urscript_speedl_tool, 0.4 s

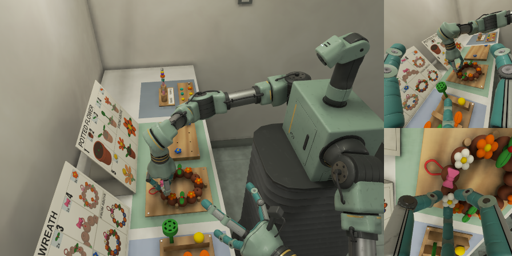R -112 805 650, 0 100 0, 99 0 -11, 23, tips 0 -19 146, 18 9 147, -16 9 147. L 72 578 401, -59 7 80, 77 -23 59, 142, tips 0 82 147, 71 -41 147, -71 -41 147. Base. Camera 871, -1 63 77, 100 1 0

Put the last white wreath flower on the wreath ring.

speedl(in_tool([0.000, 0.000, 0.019, 0.00, 0.00, 0.00]), a=5) # right
rq_move(241) # right
set_thumb([0.000, 0.000, 0.000]) # right
set_index([0.000, 0.000, 0.000]) # right
set_middle([-0.003, -0.003, 0.002]) # right
speedl(in_tool([0.000, 0.000, 0.000, 0.00, 0.00, 0.00]), a=5) # left
rq_move(0) # left
set_thumb([0.000, 0.000, 0.000]) # left
set_index([0.000, 0.000, 0.000]) # left
set_middle([0.000, 0.000, 0.000]) # left
set_base([0.000, 0.000, 0.000])
